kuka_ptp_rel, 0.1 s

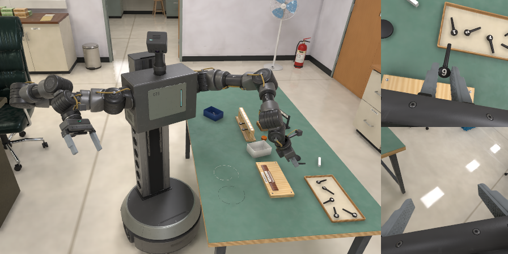R joints 64 109 -24 141 -64 7 -82, 389 -468 324, 79 11 -61, 44 -78 44, 110. L joints 110 21 -128 74 -79 -6 22, 673 388 121, 26 51 -82, 89 -46 0, 21. Torso joints 625. Base. Camera 1335 -607 981, -72 45 -53, 52 86 2

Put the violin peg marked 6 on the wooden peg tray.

R: PTP_REL {A1 0.11, A2 0.14, A3 0.06, A4 0.15, A5 0.03, A6 0.11, A7 0.12}
L: PTP_REL {A1 0.12, A2 0.19, A3 0.04, A4 0.34, A5 -0.04, A6 -0.10, A7 0.14}
L: GRIP(0.0)
SET_base({forward 20.8, left 0.0, turn_left -0.16})
